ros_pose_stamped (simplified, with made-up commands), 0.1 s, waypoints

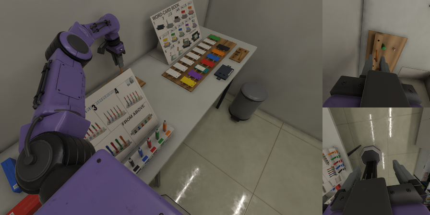R 380 -187 416, 0 0 -100, 0 -100 0, 94. L 535 640 124, 0 0 -100, -5 -100 0, 22. Base. Head 36 54. Camera 110 43 672, 47 35 -81, 59 -81 0
right_pose: {position: {x: 0.3804, y: -0.1874, z: 0.4162}, orientation: {x: -1.000, y: -0.001, z: 0.000, w: 0.001}}
right_gripper: {position: 0.0940}
left_pose: {position: {x: 0.5351, y: 0.6400, z: 0.1238}, orientation: {x: 1.000, y: -0.024, z: 0.001, w: 0.000}}
left_gripper: {position: 0.0223}
base: {forward: 0.0000, left: 0.0000, turn_left: 0.000}
head: {pan: 0.629, tilt: 0.943}

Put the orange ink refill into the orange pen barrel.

right_pose: {position: {x: 0.3810, y: -0.1876, z: 0.4162}, orientation: {x: -1.000, y: -0.001, z: -0.001, w: 0.001}}
left_pose: {position: {x: 0.5351, y: 0.6399, z: 0.1241}, orientation: {x: 1.000, y: -0.020, z: -0.001, w: -0.004}}
head: {pan: 0.626, tilt: 0.941}
